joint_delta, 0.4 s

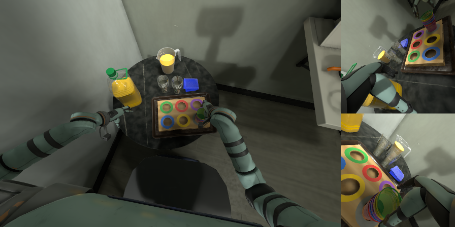R joints 19 13 -22 112 24 -84 41, 478 -109 560, 0 -1 -100, 97 26 0, 80, tips 13 -8 104, 18 83 106, 3 87 105. L joints -6 67 -11 131 48 -48 34, 378 301 602, 0 0 -100, -90 44 0, 81, tips 13 10 103, 18 -89 104, 3 -89 105. Torso joints 94. Base. Head 9 50. Camera 238 12 1158, 33 9 -94, 14 -99 -5

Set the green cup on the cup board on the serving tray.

R498507491478487535498501t500501501i500504499m500500500 L500500501501500500500500 B500500500
